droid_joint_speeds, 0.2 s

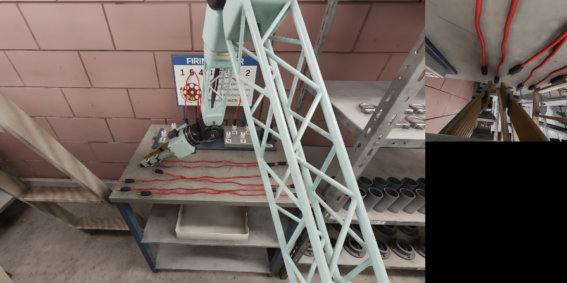R joints -7 40 122 97 53 21, 728 351 48, 19 82 -54, -97 22 0, 26. Torso joints 28. Base. Head -12 37. Camera 65 192 612, 78 -17 -60, -21 -98 0

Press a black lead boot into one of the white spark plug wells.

[-0.05, 0.14, -0.02, 0.17, 0.10, -0.14, 0.85, 0.000, 0.000, 0.000, 0.00, 0.00, 0.00]
